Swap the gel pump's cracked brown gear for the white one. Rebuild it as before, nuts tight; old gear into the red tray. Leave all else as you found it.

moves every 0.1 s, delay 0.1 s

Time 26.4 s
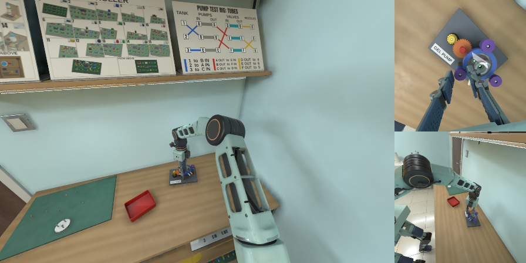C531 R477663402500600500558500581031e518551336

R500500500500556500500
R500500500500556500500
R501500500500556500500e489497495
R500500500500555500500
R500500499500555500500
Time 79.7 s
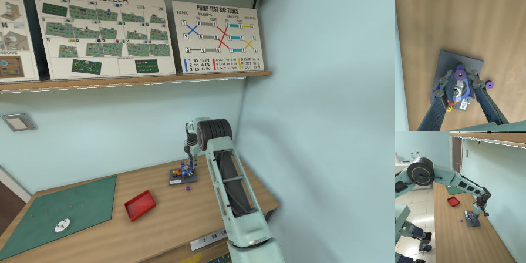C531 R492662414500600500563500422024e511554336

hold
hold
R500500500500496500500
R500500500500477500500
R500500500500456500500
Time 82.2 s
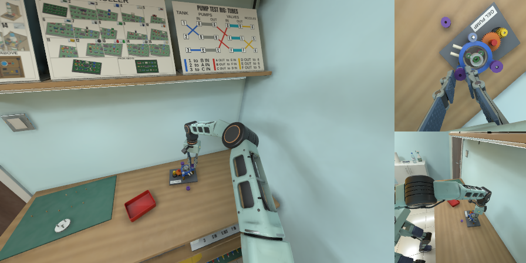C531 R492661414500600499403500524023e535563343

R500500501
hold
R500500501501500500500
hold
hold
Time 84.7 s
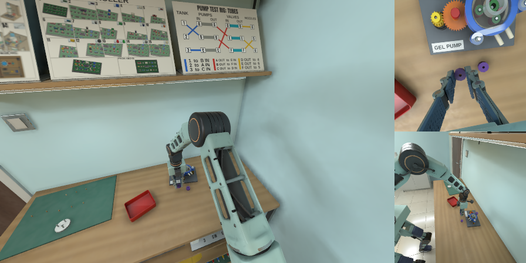C531 R471677383500600500597500526023e505547330

R500514500
R501509500
R500505500500500500500
hold
hold
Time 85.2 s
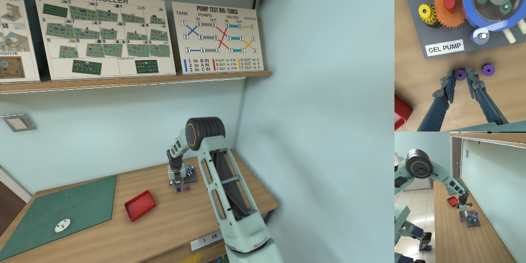C531 R470682383500600500597500524023e504550332

R500502500
R500501500500500500512
hold
hold
hold
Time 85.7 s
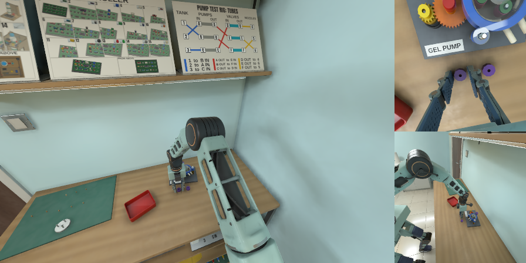C531 R471683383500600500597500524035e504550332

R500497500
R500488500
R500477502500503500500
R501464507500515500500
R501457514500529500496
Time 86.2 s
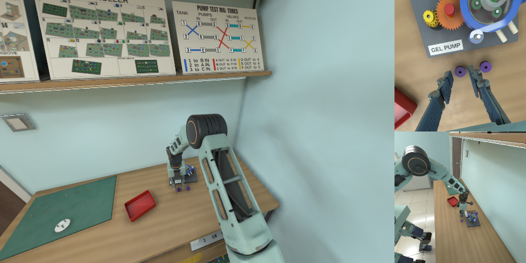C531 R471673384500600500599500515035e505544328

R501458519500541500500
R502464522500549500500
R502475524499552500500
R501484524500552500500e491510504
R502491524500552500500
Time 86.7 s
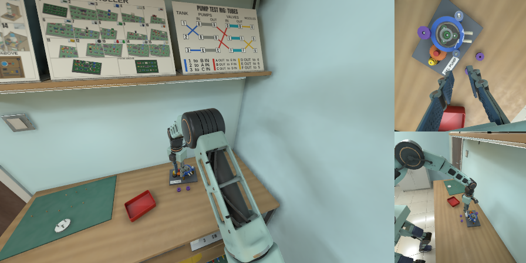C531 R472656396500600500574500433031e501542325

R502494524500552500500
R502495524500551500500
R502495525500552499500
R502495524501552499500
R501496524501552500500
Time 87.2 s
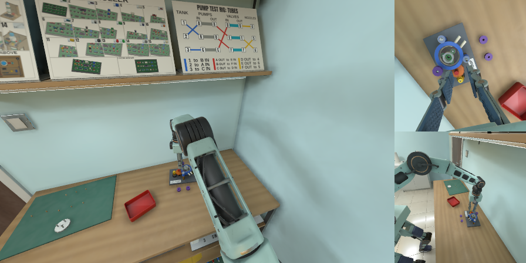C531 R473653409500600499486500401031e495552330

R502496524501552500500
R502499523500550500500
R501507519500541500500
R501514514501531500500
R501515508501518500500
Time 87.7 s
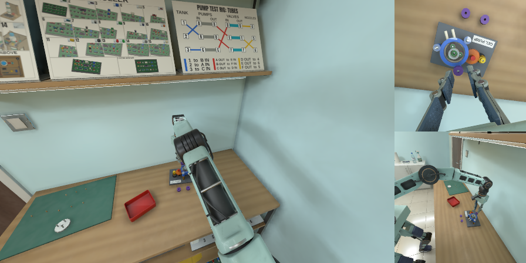C531 R474655420500600500418500443031e494567336

R500512503
R500508501
R500504500
hold
hold
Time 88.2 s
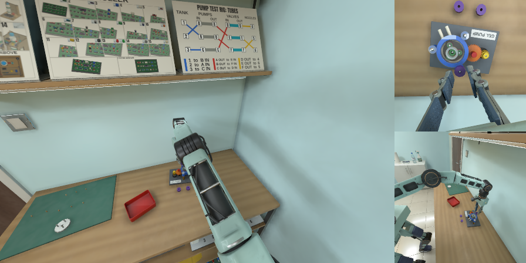C531 R474658420500600500415500447031e494569337

R500506500
R501512500
R501512500
R500507501
R500503501
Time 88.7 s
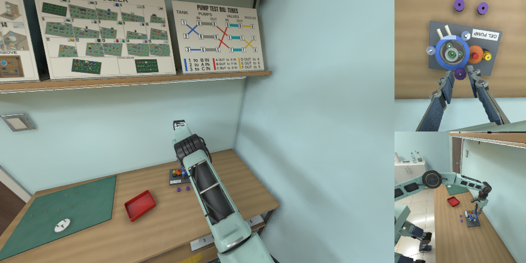C531 R474662421500600500415500447031e494571337

hold
R500501500500500500469
hold
R500500500
hold
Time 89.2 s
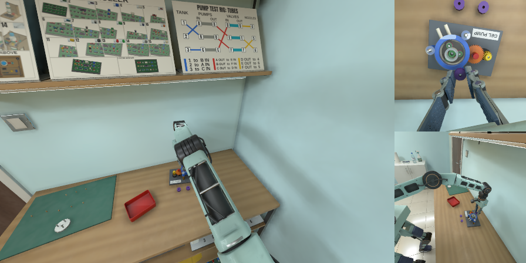C531 R474663421500600500415500447023e494571338

hold
hold
R500500500500497500500
R500500500500478500500
R500500500500457500500
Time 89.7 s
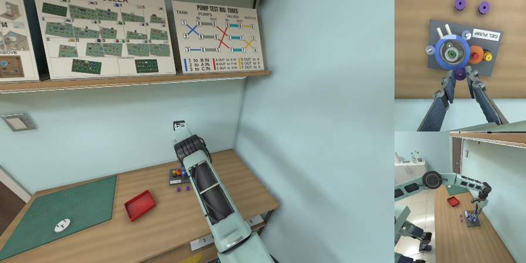C531 R474663421500600500423500437023e494571338

R500500500500447500500
R500500500500446500500
R501500500500446500500
R501500500500447500500
R501500500500446500500
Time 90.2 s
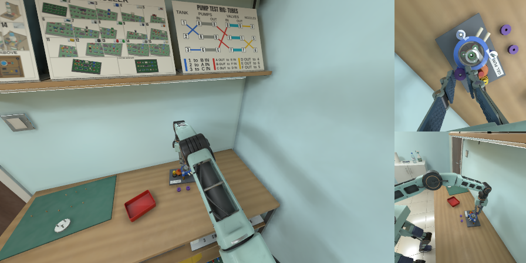C531 R474663421500600500511500401023e498570339

R500500500500446500500
R500500500500446500500
R501500500500446500500
R501500500500447500500
R501500500500447500500
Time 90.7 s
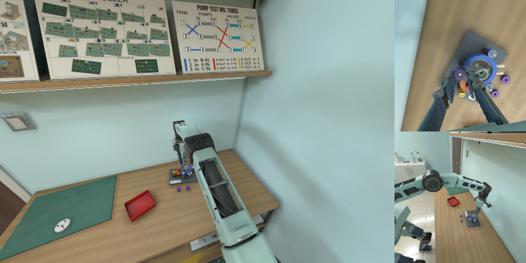C531 R474663421500600500590500456023e501569340

R500500500500446500500
R500500501500446500500
R500500501500447500500
R501500501500446500500
R501500501500446500500
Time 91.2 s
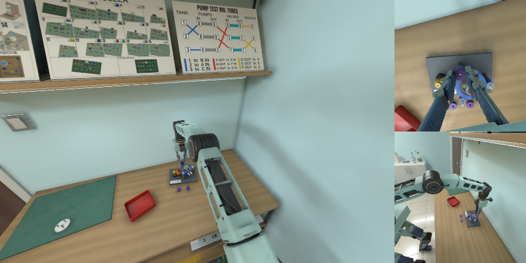C531 R474663421500600500585500552023e505570341

R500500501500446500500
R500500501500446500500
R500500500500446500500
R500500501500447500500
R500500501500446500500
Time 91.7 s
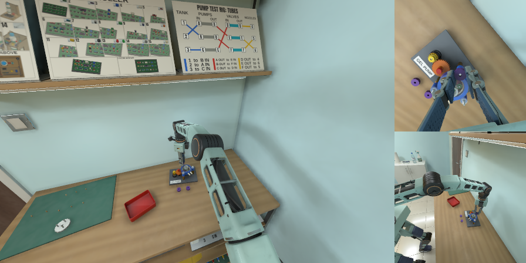C531 R474663421500600500502500600023e508571343

R500500501500447500500
R500500501500446500500
R500500501500446500500
R500500501500447500500
R501500501500449500500
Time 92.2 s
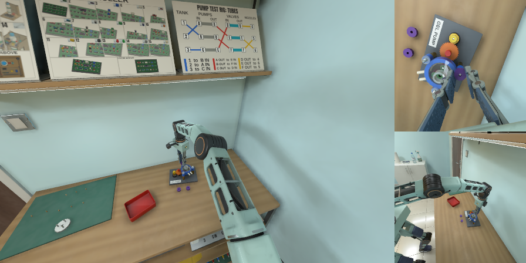C531 R474663421500600500417500556023e511572344

R501499501500454500500
R501500501500465500500
R500500501500475500510
R500500501500487500508
hold
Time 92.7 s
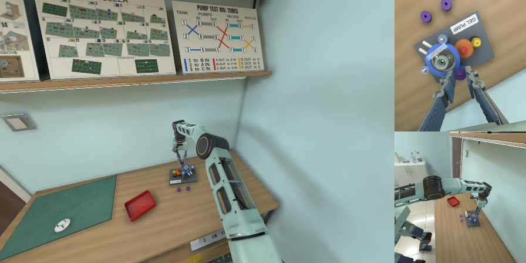C531 R474663421500600500400500501029e512573344

R500500499
R500499499500505500500
R500499500500524500500
R499500500500544500500
R499500500500554500500
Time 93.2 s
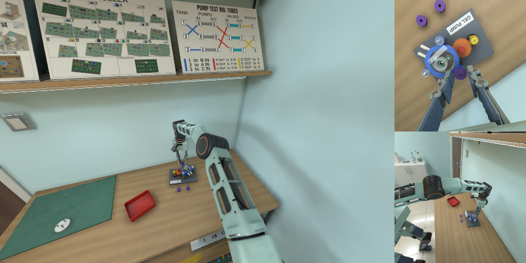C531 R475663421500600500406500534031e511572344

R500500500500555500500
R500500500500556500500
R500500500500555500500
R500500499500555500500
R500500500500555500500
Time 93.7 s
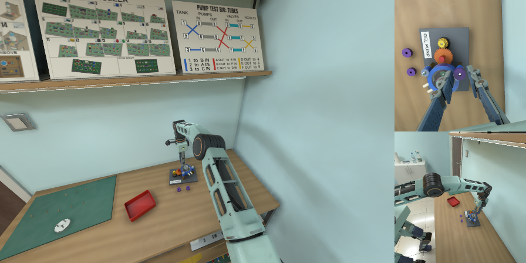C531 R474663421500600500481500598031e508571343

R500500500500556500500
R500500500500555500500
R500500500500555500500
R500500500500556500500
R500500500500556500500
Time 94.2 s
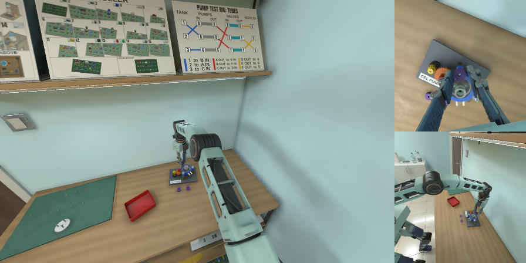C531 R474663421500600500576500565031e505570341

R500500500500555500500
R500501499500555500500
R500501500500555500500
R500500500500556500500
R500500500500556500500
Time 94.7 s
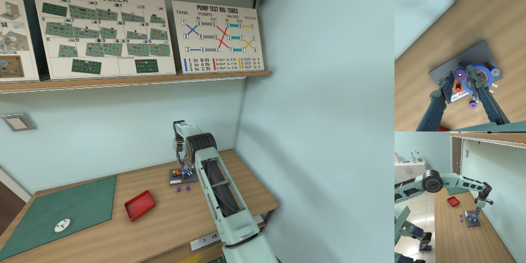C531 R474663421500600500595500468031e501569340

R500500500500556500500
R500500500500555500500
R500500500500555500500
R500500500500555500500
R500500500500556500500
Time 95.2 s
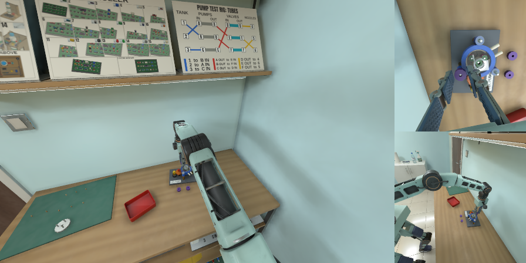C531 R474663421500600500520500402031e497570339

R500500500500555500500
R500500499500552500500
R500500500500546500500
R500500500500536500500
R500500500500524500500
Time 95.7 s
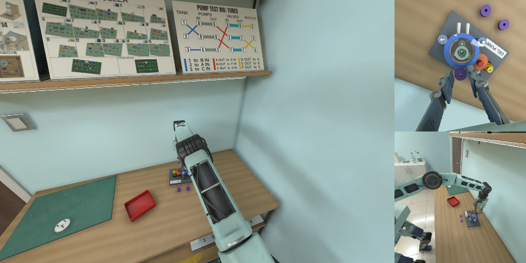C531 R474663421500600500436500423031e494571338

R500500500500512500500
hold
hold
R500500500500500500469
hold
hold
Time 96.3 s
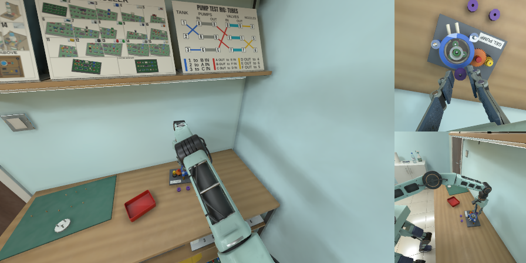C531 R474663421500600500428500430029e494571338

hold
hold
hold
R500500500500496500500
R500500500500477500500
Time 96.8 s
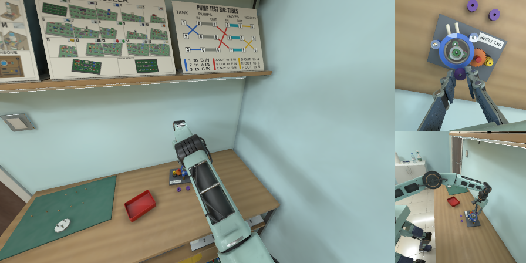C531 R474663421500600500429500430023e494571338

R500500500500456500500
R500500500500446500500
R500500500500444500500
R500500500500444500500
R500500500500444500500
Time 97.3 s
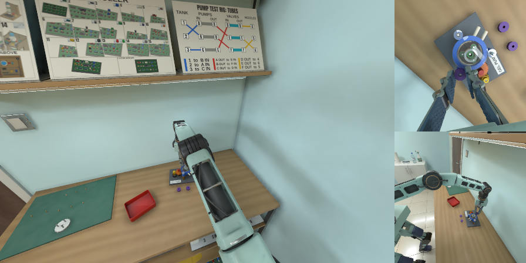C531 R474663421500600500506500400023e497570339

R500500500500445500500
R500500500500444500500
R500500500500445500500
R500500500499444500500
R500500500499444500500
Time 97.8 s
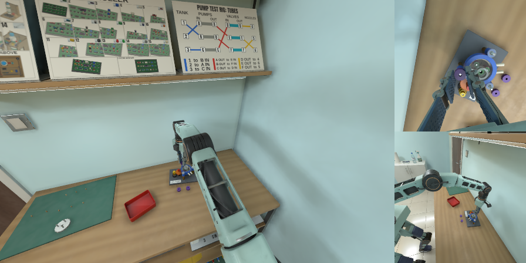C531 R474663421500600500589500455023e501570340

R500500500500444500500
R500500500500445500500
R501500500500445500500
R501500500500444500500
R501500500499444500500
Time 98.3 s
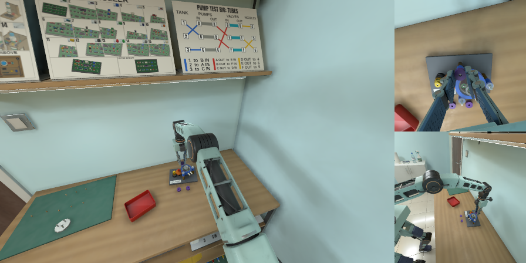C531 R474662421500600500584500554023e504569341

R500500500500444500500
R501500500500445500500
R501500500500445500500
R501500500500444500500
R501500501500444500500
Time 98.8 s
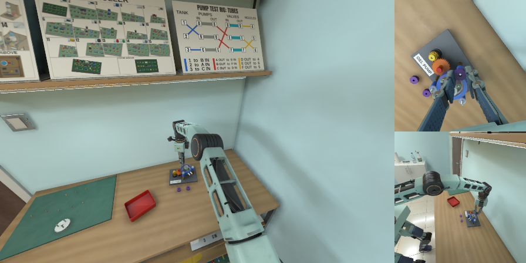C531 R474662421500600500496500600023e508570342

R501500501499444500500
R501500501499445500500
R501500501500445500500
R501500501500448500500
R501500501500453500500
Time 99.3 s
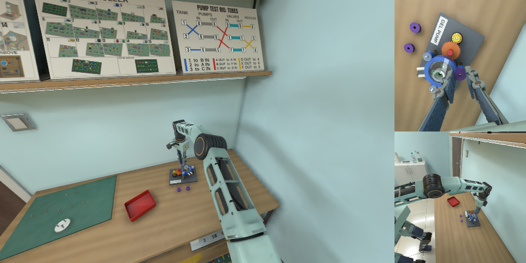C531 R474662421500600500412500548023e511572344

R501500501500464500500
R501500501500476500510
R501500501500488500508
hold
hold
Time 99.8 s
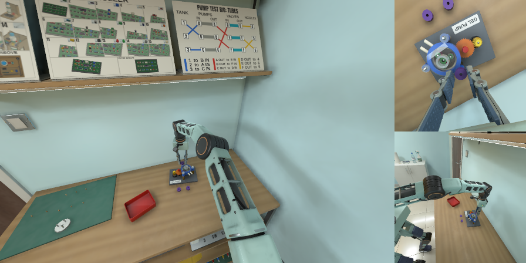C531 R475662421500600500400500501031e512573344

R499500499500504501500
R499500500500523500500
R500499500500544500500
R499500500500554500500
R500500500500556500500
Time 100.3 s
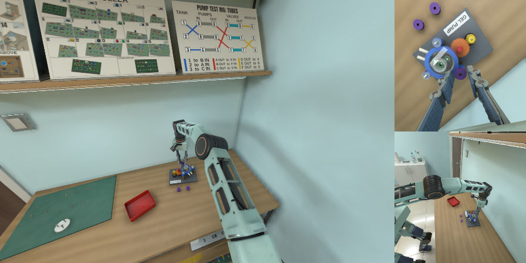C531 R475662421500600500410500543031e511572344

R500500500500556500500
R500500500500556500500
R500500500500555499500e497500499
R500500500500555499500
R500500500500556500500
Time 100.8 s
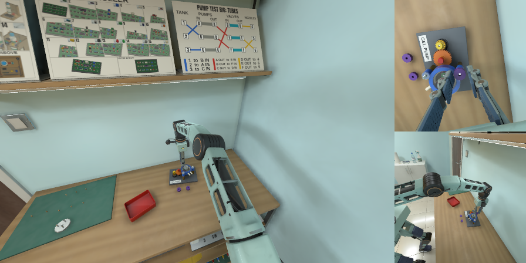C531 R474663421500600500492500600031e508571343

R499500499500556500500
R500500499500555500500
R500500500500555500500
R500500500500556500500
R500500500500555500500
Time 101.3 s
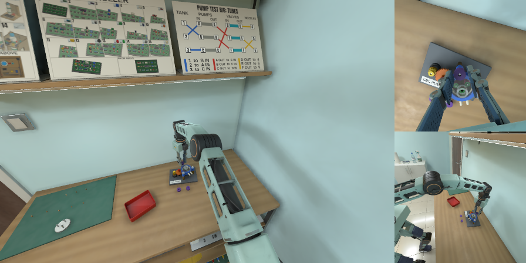C531 R474663421500600500582500557031e505570341

R501500500500555500500
R500500500500556500500
R500500500500555500500
R500500500500556500500
R500500500500555500500
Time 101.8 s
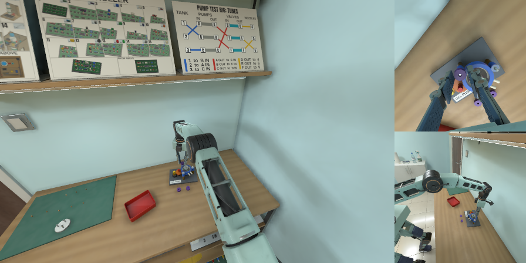C531 R474663421500600500591500458031e501570340

R500500500500555500500
R499500500500556500500
R500500500500555500500
R500501500500556500500
R500500500500555500500
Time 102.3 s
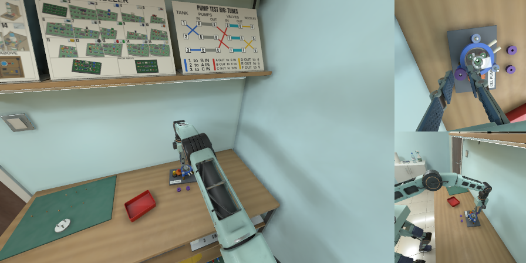C531 R474663421500600500510500400031e497570339

R500500500500552499500
R500500500500546500500
R500500500500535500500
R501499500500524500500
R500500500500512500500
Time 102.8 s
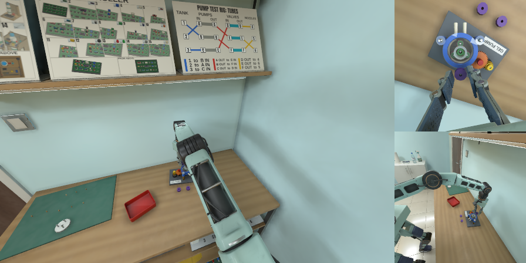C531 R474663421500600500434500425031e495571338

R500500500500504500500
hold
hold
R500500500500500500469
hold
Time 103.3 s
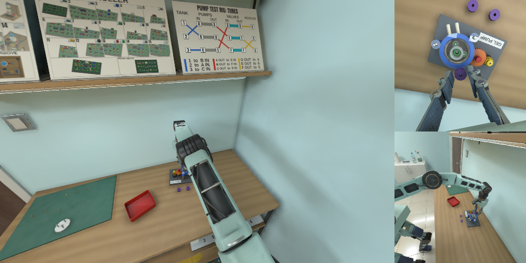C531 R474663421500600500428500430029e495571338

hold
hold
R500500500
hold
R500500500500487500500
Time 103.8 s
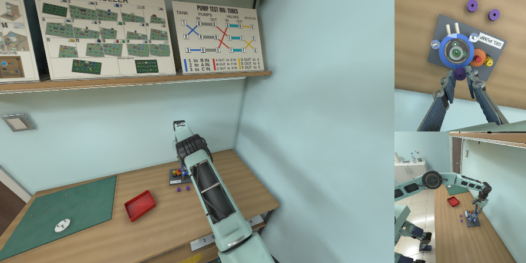C531 R474663421500600500428500430023e495571338

R500500500500465500500
R500500500500450500500
R500500500500446500500
R500500500500444500500
R500500500500444500500
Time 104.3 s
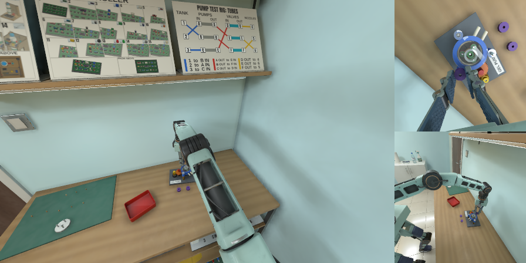C531 R474663421500600500506500400023e497570339

R500500500500444500500
R500500500500444500500
R500500500500445500500
R500500500500444500500
R500500500500444500500
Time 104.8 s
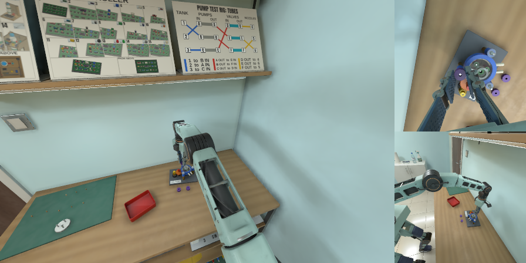C531 R474663421500600500589500455023e501569340

R500500500499445500500
R500500500499444500500
R500500500500444500500
R501500500500444500500
R501500500500444500500
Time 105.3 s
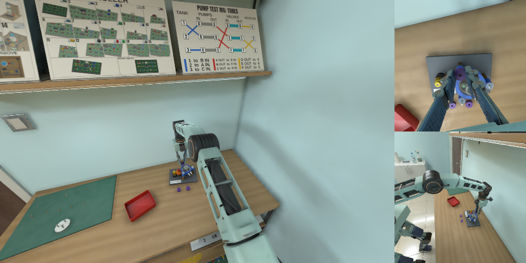C531 R474662421500600500584500555023e505570341

R501500500500445500500
R501500500500445500500
R501500500499444500500
R501500500499445500500
R501500500500445500500
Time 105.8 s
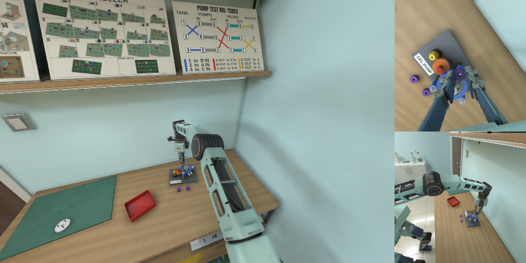C531 R474662421500600500495500600023e508570343

R501500501500445500500
R501500501499444500500
R501500501500444500500
R501500501500446500500
R501500501500450500500
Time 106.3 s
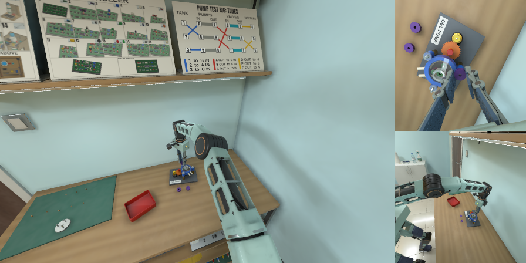C531 R474662421500600500412500547023e511572344

R501500501500459500500
R501500501500470500500
R501500501500482500510
R501500501500493500508
hold
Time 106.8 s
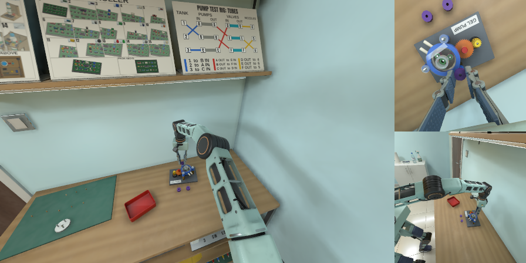C531 R475662421500600500400500501030e513573344

R499500500
R499500500500513500500
R499500500500535500500
R499500500500550500500
R500499500500554500500
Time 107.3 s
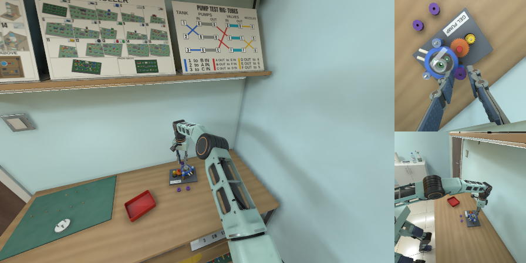C531 R474662421500600500410500544031e511572344

R500500500500555500500
R500500499500556500500
R500500499500556500500
R500500500500556499500
R500500500500555499500
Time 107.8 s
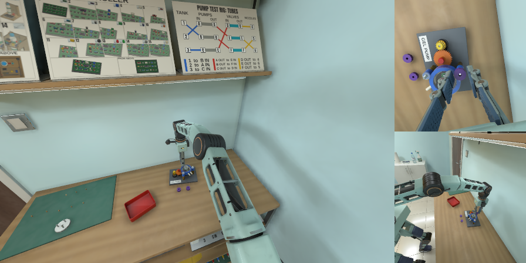C531 R474662421500600500491500600031e508571343

R500500500500556500500
R500500500500556500500
R500500500500556500500
R499501500500555500500
R500499500500556500500
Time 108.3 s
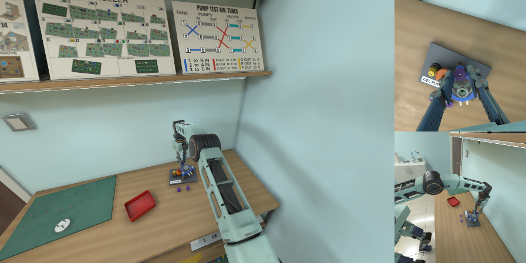C531 R474662421500600500582500557031e504570341

R500500500500556500500
R500500500500556500500
R500500500500555500500
R500500500500555500500
R500500500500555500500
